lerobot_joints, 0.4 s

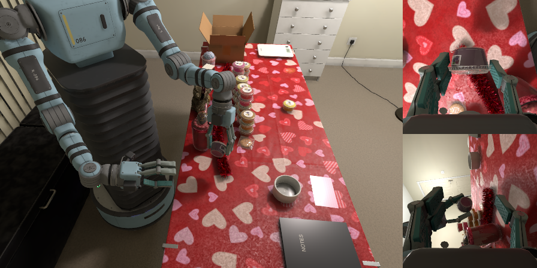R joints 26 1 56 83 -56 3, 553 -35 128, 54 82 -20, -19 -12 -98, 82. L joints 46 1 61 13 -95 -65, 557 176 127, 21 -20 -96, -90 -42 -11, 64. Torso joints 357. Camera 977 -258 773, -55 46 -70, 64 77 0
{"right_j1.pos": 26.4, "right_j2.pos": 1.4, "right_j3.pos": 55.8, "right_j4.pos": 82.6, "right_j5.pos": -56.4, "right_j6.pos": 3.3, "right_grip.pos": 68, "left_j1.pos": 46.5, "left_j2.pos": 1.5, "left_j3.pos": 60.7, "left_j4.pos": 13.0, "left_j5.pos": -94.6, "left_j6.pos": -64.7, "left_grip.pos": 53, "t1.pos": 357.0}

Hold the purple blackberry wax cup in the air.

{"right_j1.pos": 21.9, "right_j2.pos": 1.6, "right_j3.pos": 56.0, "right_j4.pos": 92.3, "right_j5.pos": -50.4, "right_j6.pos": 6.7, "right_grip.pos": 68, "left_j1.pos": 47.7, "left_j2.pos": -8.8, "left_j3.pos": 53.0, "left_j4.pos": 9.1, "left_j5.pos": -86.9, "left_j6.pos": -42.9, "left_grip.pos": 48, "t1.pos": 357.0}
